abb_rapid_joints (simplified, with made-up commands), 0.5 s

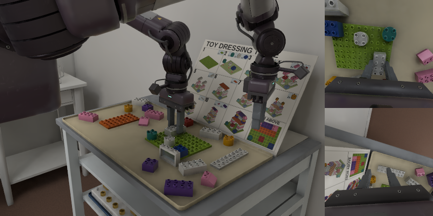R joints 107 23 -127 68 -67 26 24, 606 -213 110, 0 0 -100, -93 -36 0, 42. L joints 97 6 -120 74 -63 14 -22, 529 25 31, 0 0 -100, 3 100 0, 31. Torso joints 686. Base. Camera -60 -610 422, 60 72 -35, 77 -64 0
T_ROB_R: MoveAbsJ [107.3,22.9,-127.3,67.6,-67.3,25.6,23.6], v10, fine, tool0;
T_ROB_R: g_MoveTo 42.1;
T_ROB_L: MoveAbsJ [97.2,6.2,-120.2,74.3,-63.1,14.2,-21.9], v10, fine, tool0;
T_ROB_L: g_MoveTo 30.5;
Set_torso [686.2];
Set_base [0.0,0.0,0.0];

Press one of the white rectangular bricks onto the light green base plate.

T_ROB_R: MoveAbsJ [107.3,22.9,-127.3,67.7,-67.3,25.6,23.6], v10, fine, tool0;
T_ROB_L: MoveAbsJ [97.2,6.2,-120.1,74.3,-63.2,14.2,-21.9], v10, fine, tool0;
T_ROB_L: g_MoveTo 41.5;
Set_base [-0.2,0.1,0.0];
